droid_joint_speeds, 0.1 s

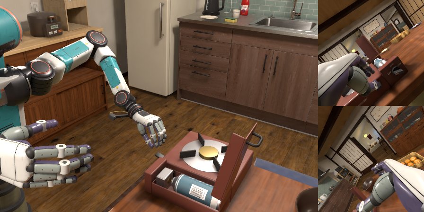R joints 63 15 3 111 57 -85 79, 602 -109 446, 18 97 -14, 98 -19 -4, 93, tips 15 -10 122, 21 103 119, 4 105 123, -13 105 119, -28 101 98. L joints 69 107 -94 130 -54 -17 137, 443 372 105, 53 -17 -83, -82 15 -55, 21, tips 15 -30 122, 21 -65 123, 4 -65 123, -13 -65 119, -28 -69 108. Torso joints 264. Camera 969 -371 721, -50 74 -45, 83 56 0

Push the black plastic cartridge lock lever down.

[0.00, 0.00, 0.00, 0.00, 0.00, 0.00, 0.00, 0.00, 0.000, 0.000, 0.000, 0.000, 0.000, 0.000, 0.000, 0.000, 0.000, 0.000, 0.000, 0.000, 0.000, 0.000, 0.000, 0.03, -0.03, -0.10, -0.03, -0.14, -0.05, 0.09, 0.78, 0.000, 0.000, 0.000, 0.000, 0.000, 0.000, 0.000, 0.000, 0.000, 0.000, 0.000, 0.000, 0.000, 0.000, 0.000, 0.000]
